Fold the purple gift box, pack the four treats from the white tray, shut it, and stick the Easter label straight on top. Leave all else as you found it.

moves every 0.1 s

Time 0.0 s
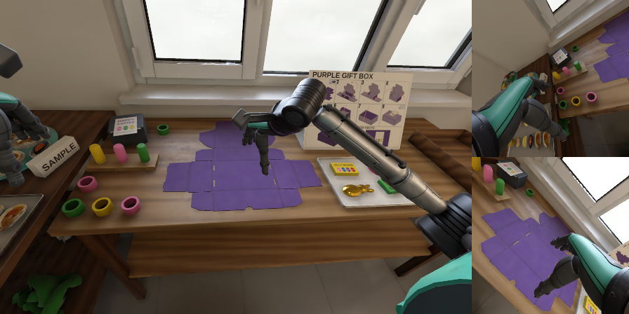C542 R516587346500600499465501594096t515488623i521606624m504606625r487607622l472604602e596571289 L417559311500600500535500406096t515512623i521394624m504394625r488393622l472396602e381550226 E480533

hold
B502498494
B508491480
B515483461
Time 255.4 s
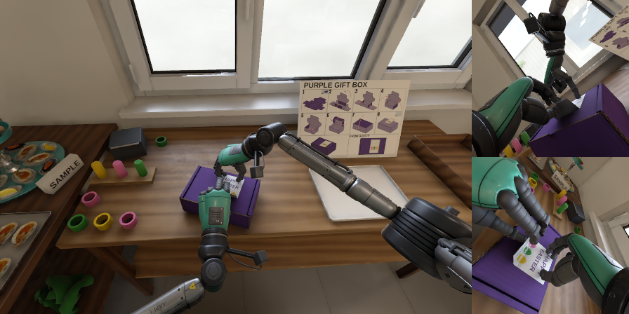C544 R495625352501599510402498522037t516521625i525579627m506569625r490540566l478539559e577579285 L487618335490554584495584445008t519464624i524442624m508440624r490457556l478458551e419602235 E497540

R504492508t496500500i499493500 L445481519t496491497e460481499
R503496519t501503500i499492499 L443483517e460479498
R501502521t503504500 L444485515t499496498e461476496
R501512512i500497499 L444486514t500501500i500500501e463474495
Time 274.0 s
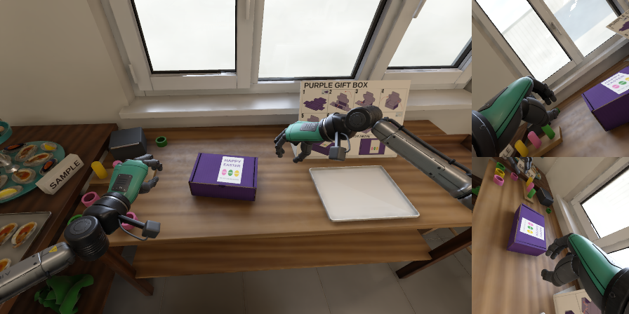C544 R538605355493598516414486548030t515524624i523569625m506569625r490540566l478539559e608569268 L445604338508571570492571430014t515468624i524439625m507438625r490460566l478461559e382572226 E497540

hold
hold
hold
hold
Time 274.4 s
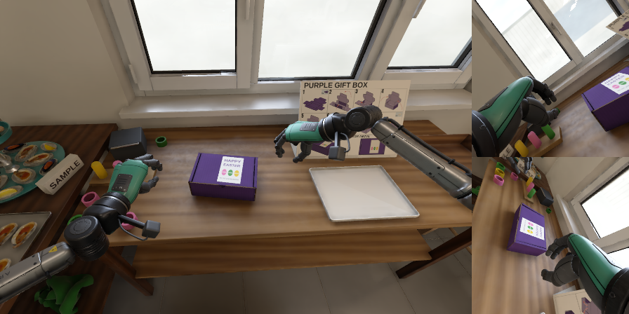C544 R538605355493598516414486548030t515524624i523569625m506569625r490540566l478539559e608569268 L445604338508571570492571430014t515468624i524439625m507438625r490460566l478461559e382572226 E497540

hold
hold
hold
hold
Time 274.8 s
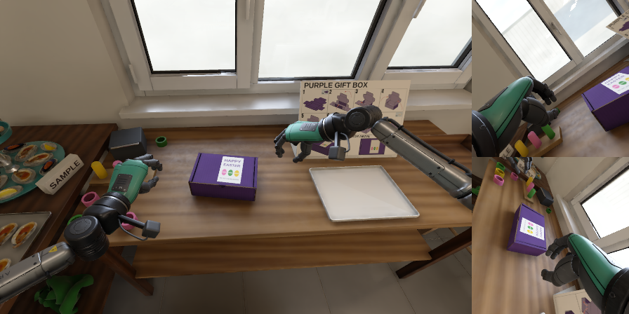C544 R538605355493598516414486548030t515524624i523569625m506569625r490540566l478539559e608569268 L445604338508571570492571430014t515468624i524439625m507438625r490460566l478461559e382572226 E497540

done
